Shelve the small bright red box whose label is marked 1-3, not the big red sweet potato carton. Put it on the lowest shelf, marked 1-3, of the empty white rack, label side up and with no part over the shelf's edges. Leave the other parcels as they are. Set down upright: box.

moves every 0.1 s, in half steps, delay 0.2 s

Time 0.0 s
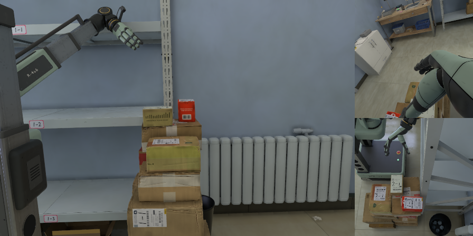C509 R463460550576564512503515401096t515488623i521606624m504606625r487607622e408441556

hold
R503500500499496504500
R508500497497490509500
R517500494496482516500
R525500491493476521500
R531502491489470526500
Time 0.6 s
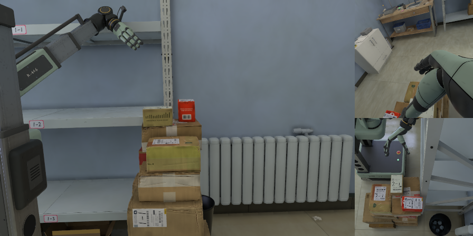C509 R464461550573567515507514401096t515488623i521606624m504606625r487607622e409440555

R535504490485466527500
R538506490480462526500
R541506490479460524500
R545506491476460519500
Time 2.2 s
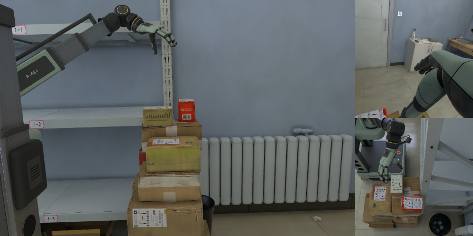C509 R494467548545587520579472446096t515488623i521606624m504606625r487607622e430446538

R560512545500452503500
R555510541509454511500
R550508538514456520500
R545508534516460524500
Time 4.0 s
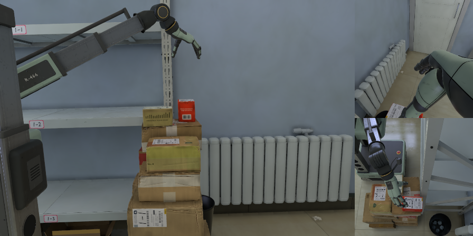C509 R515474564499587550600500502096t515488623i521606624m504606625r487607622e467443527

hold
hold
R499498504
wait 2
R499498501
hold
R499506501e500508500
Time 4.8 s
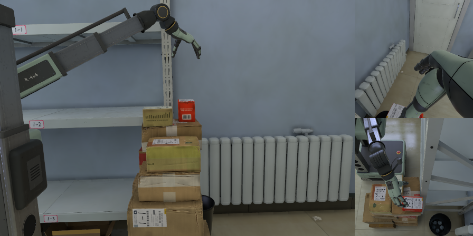C509 R515474564499587550600500502096t515488623i521606624m504606625r487607622e467443527

R499518501e500520500
R499532501e500534500
R499546501e500548500
R499558501e500560500
R499570501e500570500
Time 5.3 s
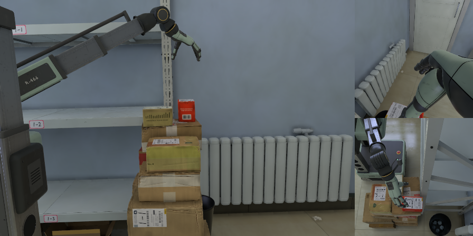C509 R515478564499587550600500502096t515488623i521606624m504606625r487607622e467448527

R499564501e500566497
R499560501e500560500
R499542501e500544500
R499538501e500540500
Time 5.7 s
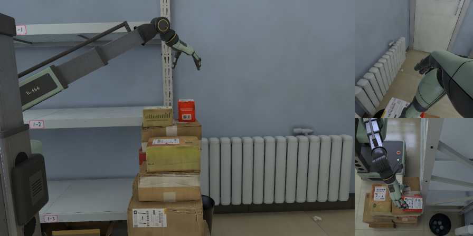C509 R515489564499587550600500502096t515488623i521606624m504606625r487607622e467459527

R499542501e500544500
R499550501e500552500
R499556501e500558500
R499558501e500560500
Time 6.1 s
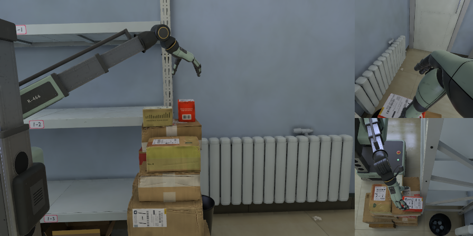C509 R515497564499587550600500502096t515488623i521606624m504606625r487607622e467466527

R499558501e500560500
R500558503e501560501
R500558503e501560501
R499558501e500560500
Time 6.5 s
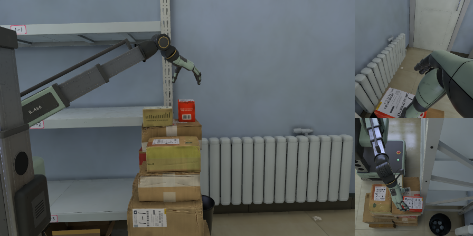C509 R515506564499587550600500502096t515488623i521606624m504606625r487607622e467476527

R499550501e500552500
R499538501e500540500
R499522501e500524500
hold
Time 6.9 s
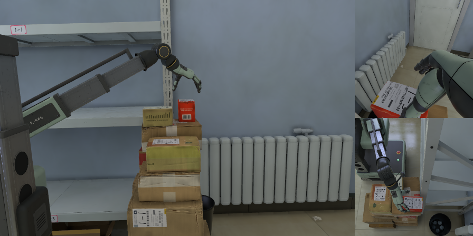C509 R515515564499587550600500502096t515488623i521606624m504606625r487607622e467484527

hold
hold
R500516508
R500534517500502500500
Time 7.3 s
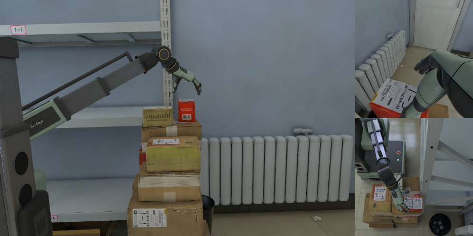C509 R515516564499587550600500502096t515488623i521606624m504606625r487607622e467486527

R500548525
R500552528
R497548528
R497546528
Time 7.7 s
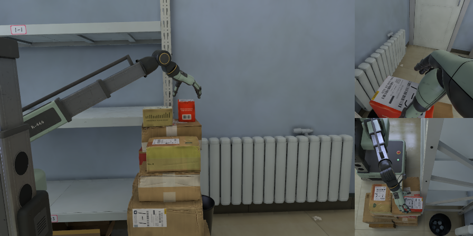C509 R515523567500587550600500501096t515488623i521606624m504606625r487607622e467491530

R497538525
R497532520
R499522513
hold
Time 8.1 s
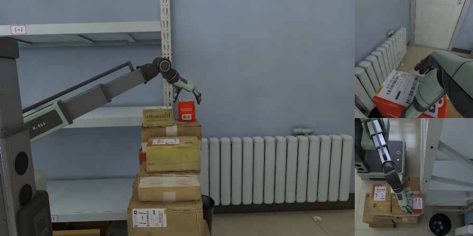C509 R515530571499587550600500501096t515488623i521606624m504606625r487607622e466497533

hold
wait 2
Rt500503501i500497501m500497500r500497500
Rt500507501i500493501m500493500r500493500
Rt500510501i500490501m500490500r500490500
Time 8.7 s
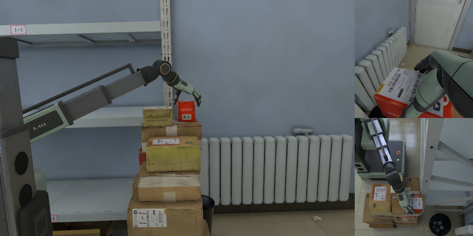C509 R515531572500587550600500501096t515488623i521605624m504606625r487606622e466499534

Rt500511500i500490500m500489500r500489500
Rt500510500i500490500m500489500r500489500
Rt500499500i500490500m500489500r500489500
Rt500501500i500499500m500498500r500494500
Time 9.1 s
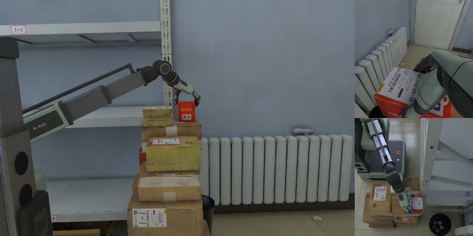C509 R515531572499587550600500501079t515499624i521593625m504593625r488593622e466499534

Rt500520501i500494501m500498500r500499500
Rt501539498i500488500m500497499r500499500
Rt502548494i499479499m500491499r500496500
R500492500t502544494i499477499m500489499
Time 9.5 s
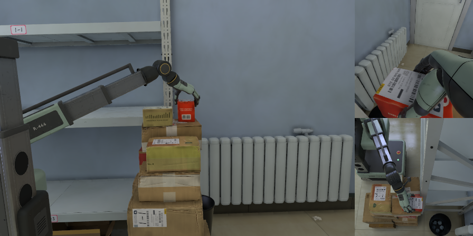C509 R515531572500587550600500501077t515500624i521592626m504592625r487592622e466499534

R500480500i499476499m500487499
R503464497499498501500
R504450496i500475499
R506440491500494500500t501542494m501487499
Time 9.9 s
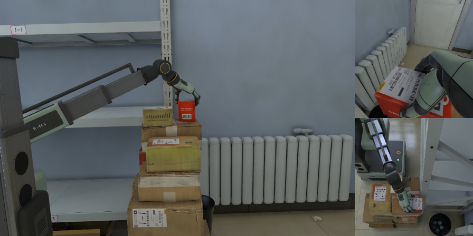C509 R515529572499587550600500502076t516502625i520592625m503593625r487592621e467497534

R507434487500492500500
R506432483500490500500
R504434482500490500500
R500448486500492500500
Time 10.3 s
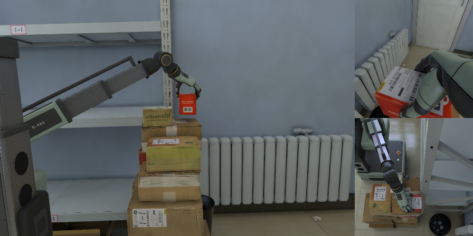C509 R516519570497587550600500505076t516502625i521592625m504592625r487592621e469488531

hold
R499484496
hold
hold
